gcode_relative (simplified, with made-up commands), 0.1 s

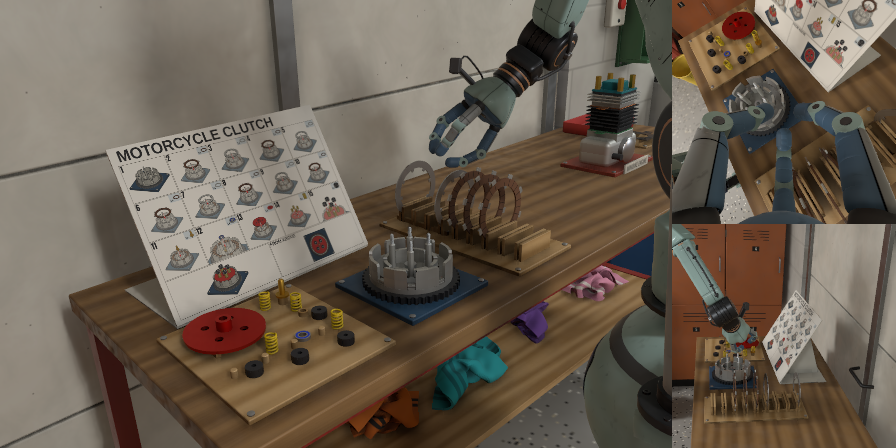R 459 -116 1046, 33 66 -67, 50 -73 -48, 25, tips 0 -21 147, 18 10 147, -18 10 146. Base. Camera -214 694 1334, 72 -59 -37, -65 -75 -6

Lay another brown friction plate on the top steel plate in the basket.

G91 G1 X4.2 Y-12.7 Z1.6 A-3.6 B-2.5 C6.1 S25.3
